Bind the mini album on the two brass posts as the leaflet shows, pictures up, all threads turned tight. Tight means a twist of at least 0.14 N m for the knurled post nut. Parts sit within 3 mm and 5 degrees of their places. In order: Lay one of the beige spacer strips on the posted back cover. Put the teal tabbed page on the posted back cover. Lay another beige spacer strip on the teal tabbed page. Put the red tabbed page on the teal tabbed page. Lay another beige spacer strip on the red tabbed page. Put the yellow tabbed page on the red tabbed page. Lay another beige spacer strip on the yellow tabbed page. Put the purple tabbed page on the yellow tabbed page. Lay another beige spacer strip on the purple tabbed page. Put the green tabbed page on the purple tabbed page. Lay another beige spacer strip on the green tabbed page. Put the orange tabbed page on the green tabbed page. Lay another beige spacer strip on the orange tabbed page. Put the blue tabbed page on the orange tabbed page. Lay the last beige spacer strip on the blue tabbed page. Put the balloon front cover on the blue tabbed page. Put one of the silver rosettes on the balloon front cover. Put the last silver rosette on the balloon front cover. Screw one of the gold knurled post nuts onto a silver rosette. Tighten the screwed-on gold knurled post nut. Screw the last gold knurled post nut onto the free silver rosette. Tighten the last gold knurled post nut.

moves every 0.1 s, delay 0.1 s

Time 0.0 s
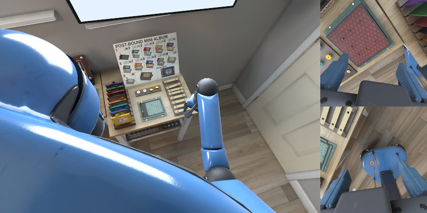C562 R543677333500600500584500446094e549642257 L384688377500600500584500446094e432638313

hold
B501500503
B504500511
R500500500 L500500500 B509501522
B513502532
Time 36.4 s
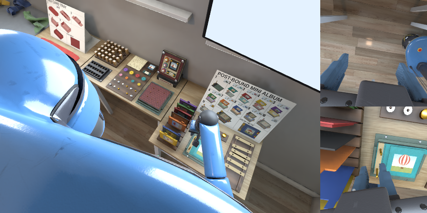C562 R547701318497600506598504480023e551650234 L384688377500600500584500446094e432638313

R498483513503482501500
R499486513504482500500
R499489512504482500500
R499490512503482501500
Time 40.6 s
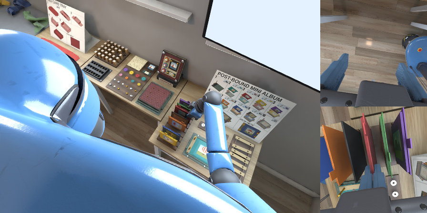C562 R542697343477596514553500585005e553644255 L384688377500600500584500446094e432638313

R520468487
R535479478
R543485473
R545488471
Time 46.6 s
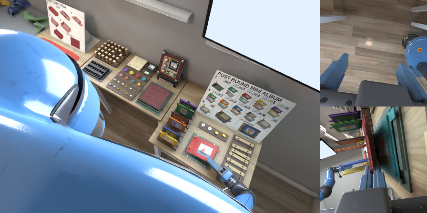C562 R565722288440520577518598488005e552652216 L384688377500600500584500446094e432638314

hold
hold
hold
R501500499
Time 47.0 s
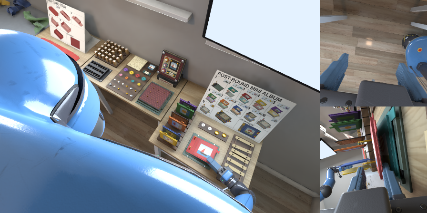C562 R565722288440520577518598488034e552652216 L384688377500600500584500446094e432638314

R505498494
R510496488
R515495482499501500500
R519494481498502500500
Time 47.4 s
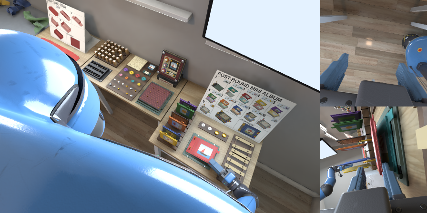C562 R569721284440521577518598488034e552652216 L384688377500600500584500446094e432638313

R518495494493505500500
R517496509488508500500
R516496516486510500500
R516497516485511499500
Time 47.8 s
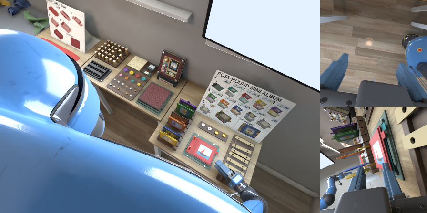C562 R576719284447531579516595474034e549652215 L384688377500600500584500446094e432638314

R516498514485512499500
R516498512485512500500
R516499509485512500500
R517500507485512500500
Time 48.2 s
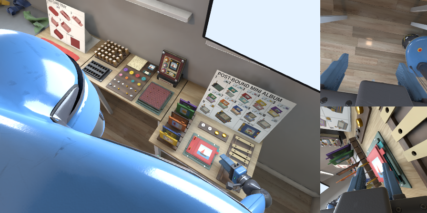C562 R584718290461550578510586450034e544652212 L384688377500600500584500446094e432638314

R516501504485511500500
R515502502485511499500
R514502501485512499500
R513502499485512500500
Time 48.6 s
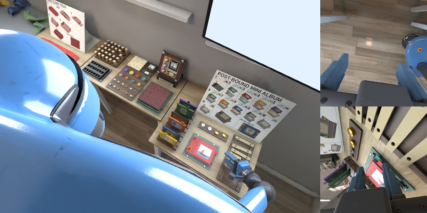C562 R591719291475567569500572430034e542651210 L384688377500600500584500446094e432638314

R513503497485511500500
R513504496485511500500
R512504494485511500500
R510504492485511499500
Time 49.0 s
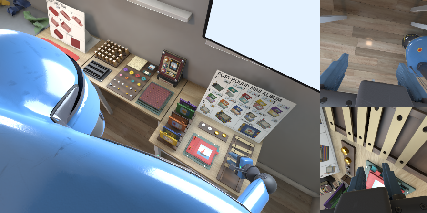C562 R596720290486582555487554417034e544652210 L384688377500600500584500446094e432638314

R509504490484512499500
R508504489484512500500
R507504488485511500500
R506503487485511500500
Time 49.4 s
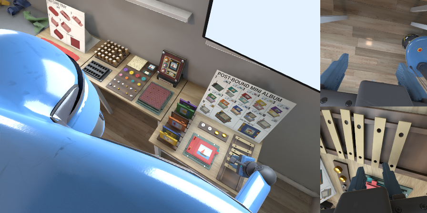C562 R600722285494593536471533410034e546652210 L384688377500600500584500446094e432638314

R505503486485511500500
R504502486485511499500
R502501486485511499500
R501500487486510500500
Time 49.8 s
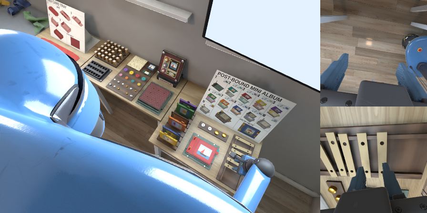C562 R602723279500599514456513411034e548652213 L384688377500600500584500446094e432638314

R501500490489507500500
R501499494493505500500
R500500496
hold
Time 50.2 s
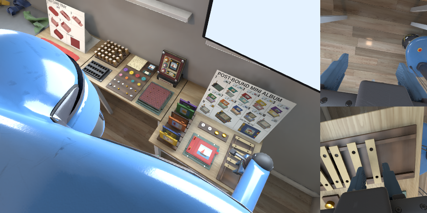C562 R603723275500600500447500415034e551652215 L384688377500600500584500446094e432638313

hold
hold
R500500500500500500492
hold
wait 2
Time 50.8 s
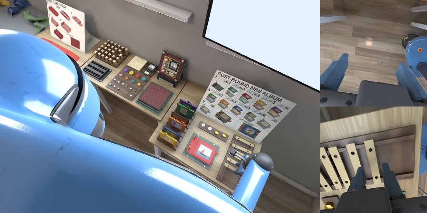C562 R603724275500600500447500415034e551652215 L384688377500600500584500446094e432638314

R500499500
hold
R500504500
R499511500
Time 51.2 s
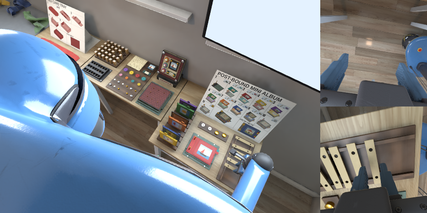C562 R603723275500600500447500415026e551652215 L384688377500600500584500446094e432638314

R500515500500499501500
R500516500
R500512500500500500500
hold
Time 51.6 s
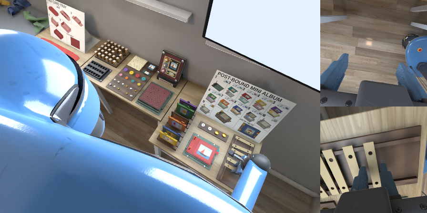C562 R602729275499600500448500415026e552652216 L384688377500600500584500446094e432638314

hold
hold
R500500500
R500500500500500500474
hold
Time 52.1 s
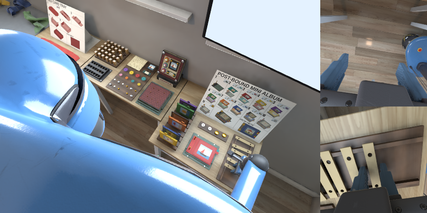C562 R602731275500600500447500415026e552652216 L384688377500600500584500446094e432638314

hold
hold
hold
hold
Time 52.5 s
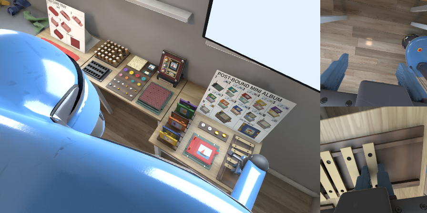C562 R602731275500600500447500415017e552652216 L384688377500600500584500446094e432638314

R500496500
R500489500
R495485503500495500500
R488485507500489500500
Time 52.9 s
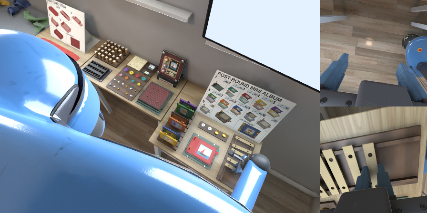C562 R602728275500600500448500414017e552652216 L384688377500600500584500446094e432638313

R484486511500485500500
R482487512500483500500
R481488512500482500500
R481488512500481501500
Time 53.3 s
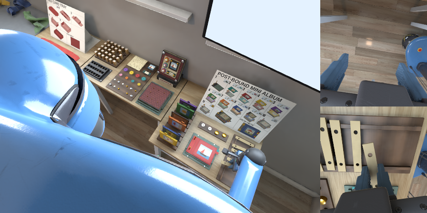C562 R595722280500600500470500405017e551652214 L384688377500600500584500446094e432638314

R481489512500482501500
R481491512500482500500
R481494512500482500500
R481496513500482501500
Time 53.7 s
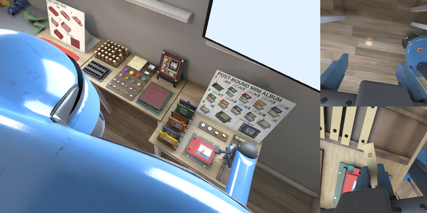C562 R586717286500600499498499400017e551652214 L384688377500600500584500446094e432638314

R481498512500482501500
R482499512501482500500
R482498512501482500500
R481498512500482501500
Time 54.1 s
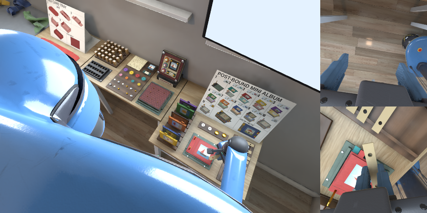C562 R578716291500600500526500403017e552652215 L384688377500600500584500446094e432638313

R481498512500482501500
R481499512500482500500
R481499512500482500500
R481498512500482500500
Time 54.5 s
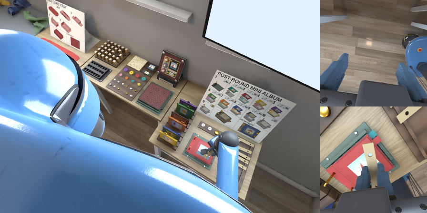C562 R569716297500600500552500414017e553652218 L384688377500600500584500446094e432638314

R481498512500482500500
R481499512500482501500
R482498512500483501500
R483498511500483500500
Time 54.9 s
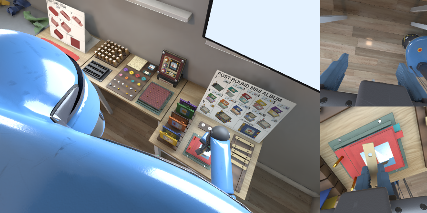C562 R561715302500600500573500432017e553652222 L384688377500600500584500446094e432638314

R485499509500486500500
R490499507501491500500
R495499504501495501500
hold
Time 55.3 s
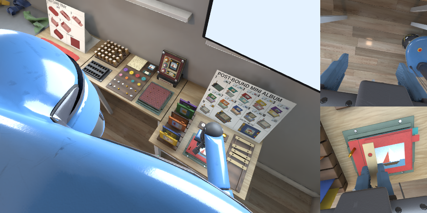C562 R556715306500600500584500446017e553652226 L384688377500600500584500446094e432638313

hold
hold
R496501501
R492501504499500500500
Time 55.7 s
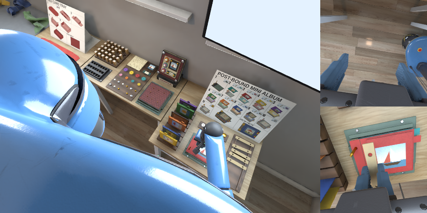C562 R555715306499600500585501447017e552652226 L384688377500600500584500446094e432638314

R487502508
R483503510
R485503508
R490502506
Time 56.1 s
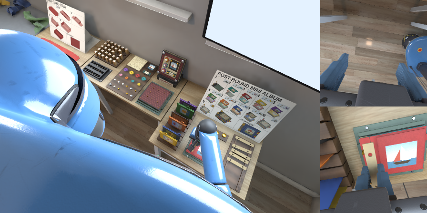C562 R549716309500600499585500447017e552651229 L384688377500600500584500446094e432638313

R495504503
R499507500
R500510499
R500514500
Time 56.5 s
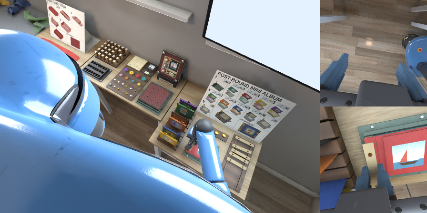C562 R547719310499600499585500447017e551651231 L384688377500600500584500446094e432638314

R500519500
R500522500
R500518500
R500511500
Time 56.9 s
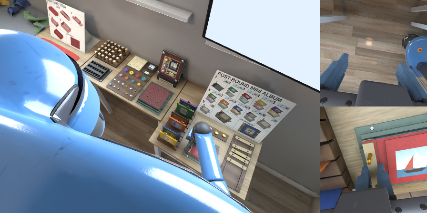C562 R547727310500600499585500447017e551651233 L384688377500600500584500446094e432638313

R500505499
hold
hold
R500500500499500500510
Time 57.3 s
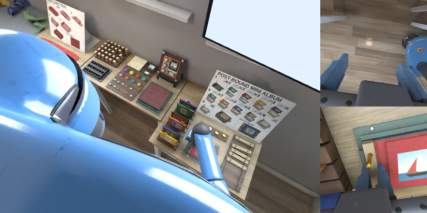C562 R547729311499600500585500447017e551651233 L384688377500600500584500446094e432638314

R500500500499500500506
hold
hold
hold
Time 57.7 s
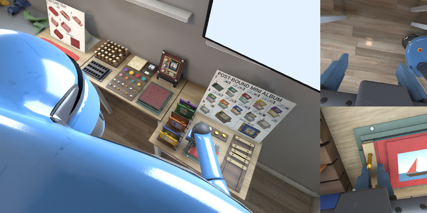C562 R547729311499600499585500447024e551650234 L384688377500600500584500446094e432638313

hold
R500499500
R500493500
R500484500
R500470500500499500500
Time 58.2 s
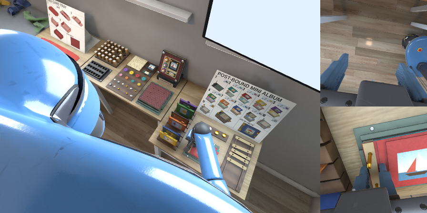C562 R547728311499600499585500447023e551651234 L384688377500600500584500446094e432638313

R499459500500497500500
R496462499502492500500
R492469499503486501500
R490474499503482501500
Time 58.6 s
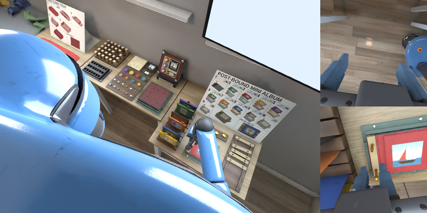C562 R546713311499600501588501452023e551651230 L384688377500600500584500446094e432638314

R491477499503482501500
R491479498503482501500
R490479499503482501500
R490481499503482501500
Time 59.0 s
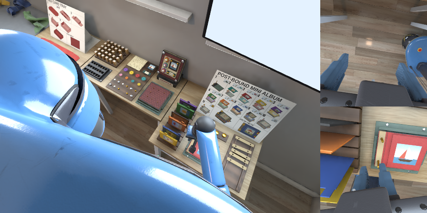C562 R542702310497600505597504478023e551651228 L384688377500600500584500446094e432638314

R490484498503482501500
R490487498503482501500
R491489499503483501500
R491490499503483501500
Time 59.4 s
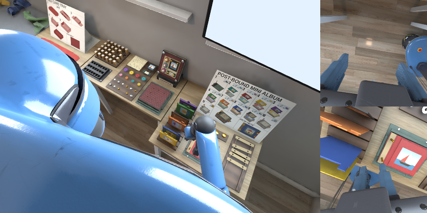C562 R538695309494599509600506506023e551652226 L384688377500600500584500446094e432638314

R490490498503482501500
R490490498504482501500
R490491498504482501500
R490491498503482501500
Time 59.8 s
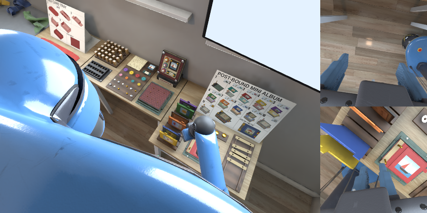C562 R533690309490599512594506533023e551652225 L384688377500600500584500446094e432638313

R490492499503482501500
R490495499503483501500
R490498498503483501500
R490501498504482501500
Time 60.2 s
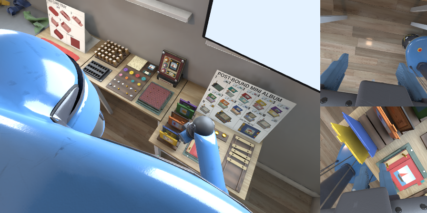C562 R529687308485598513581505558023e551652225 L384688377500600500584500446094e432638314

R490504498504482501500
R490505497503483501500
R491505497503484501500
R494504498502489501500
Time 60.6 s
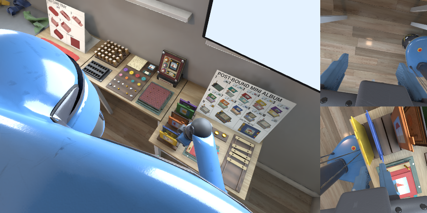C562 R524689307480597514563502578023e551652223 L384688377500600500584500446094e432638314

R497503499501493501500
R498501500
hold
hold
